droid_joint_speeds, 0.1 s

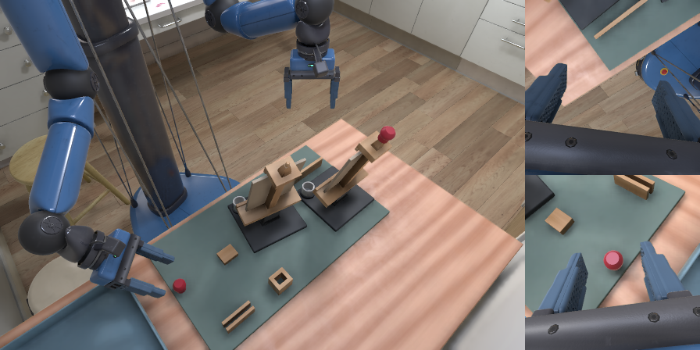R joints 48 -7 90 48 -77 92, 422 -356 889, 63 38 -67, 52 -85 0, 59. L joints -11 4 115 1 -112 131, 454 142 1020, 11 -3 -99, -86 -50 -8, 94. Torso joints 817. Base. Camera 742 -450 1542, -37 51 -78, 81 59 0

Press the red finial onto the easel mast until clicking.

[-0.14, 0.11, -0.50, 0.10, 0.40, -0.18, 0.53, 0.00, 0.00, 0.00, 0.00, 0.00, 0.00, 0.00, 0.000, 0.000, 0.000, 0.00]
